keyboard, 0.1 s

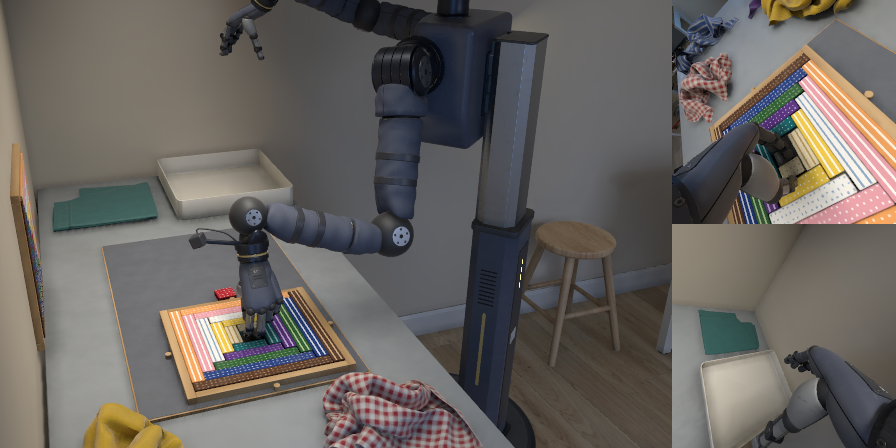R -243 374 1953, 0 100 0, -88 0 47, 96, tips 15 -12 123, 21 106 124, 4 106 125, -13 107 122, -28 104 102. L -161 768 1249, -13 93 35, -35 -37 86, 24, tips 15 -26 124, 24 -65 126, 7 -67 126, -10 -40 63, -21 -39 57. Base. Camera 804, 1 40 91, 100 -1 0

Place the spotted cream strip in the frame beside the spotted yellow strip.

L> z8 index 0 -1 0 middle 0 -1 0
